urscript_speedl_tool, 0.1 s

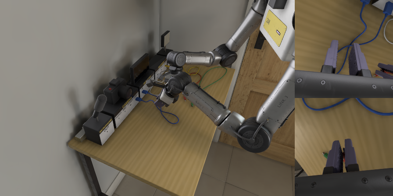R 124 634 841, -4 94 -35, -74 21 64, 8. L 44 609 738, -44 83 33, 33 -19 92, 23. Base. Camera 1493, -1 62 78, 100 2 0

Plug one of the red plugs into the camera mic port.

speedl(in_tool([0.052, 0.023, 0.001, 0.26, 0.34, 0.61]), a=5) # right
rq_move(254) # right
speedl(in_tool([-0.023, 0.027, -0.011, -0.12, 0.03, -0.16]), a=5) # left
rq_move(191) # left
set_base([0.000, 0.000, 0.00])
